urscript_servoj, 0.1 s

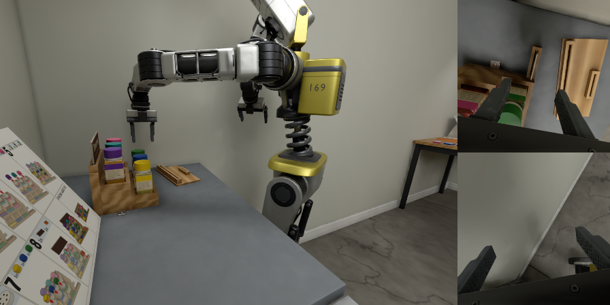R joints 142 -7 -132 135 -60 67 0, 254 -164 253, 12 -64 -76, -98 -19 0, 110. L joints 85 35 -93 65 88 -82 0, 561 246 169, 0 0 -100, -51 -86 0, 60. Torso joints 488. Base. Camera -195 779 344, 51 -82 -25, -84 -54 4
servoj([2.4836, -0.1301, -2.3038, 2.3489, -1.0457, 1.1656, 0.0025]) # right
rq_move(0) # right
servoj([1.4753, 0.6034, -1.6278, 1.1365, 1.5444, -1.4322, 0.0062]) # left
rq_move(115) # left
set_torso([0.488])
set_base([0.000, 0.000, 0.0000])

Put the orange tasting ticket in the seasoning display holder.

servoj([2.4767, -0.1373, -2.3089, 2.3473, -1.0513, 1.1590, 0.0087]) # right
servoj([1.4954, 0.6090, -1.6055, 1.1485, 1.5471, -1.4734, 0.0098]) # left
set_torso([0.491])
set_base([0.000, 0.000, 0.0004])
